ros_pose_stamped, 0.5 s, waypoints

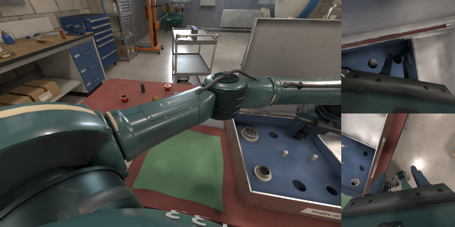R 359 -257 169, 17 -6 -98, -35 -94 -1, 68. L 635 -51 64, 35 7 -93, 15 -99 -1, 28. Base. Head 43 40. Camera 92 58 415, 56 52 -64, 68 -73 0
right_pose: {position: {x: 0.3587, y: -0.2573, z: 0.1695}, orientation: {x: 0.980, y: -0.178, z: 0.089, w: 0.013}}
right_gripper: {position: 0.0679}
left_pose: {position: {x: 0.6346, y: -0.0508, z: 0.0642}, orientation: {x: -0.980, y: -0.074, z: -0.182, w: 0.020}}
left_gripper: {position: 0.0279}
base: {forward: 0.0000, left: 0.0000, turn_left: 0.000}
head: {pan: 0.751, tilt: 0.699}

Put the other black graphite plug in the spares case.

right_pose: {position: {x: 0.3582, y: -0.2574, z: 0.1696}, orientation: {x: 0.980, y: -0.178, z: 0.089, w: 0.013}}
left_pose: {position: {x: 0.6045, y: -0.0191, z: 0.1261}, orientation: {x: -0.981, y: -0.081, z: -0.175, w: 0.022}}
left_gripper: {position: 0.0348}
base: {forward: -0.0001, left: 0.0001, turn_left: 0.000}
head: {pan: 0.750, tilt: 0.699}
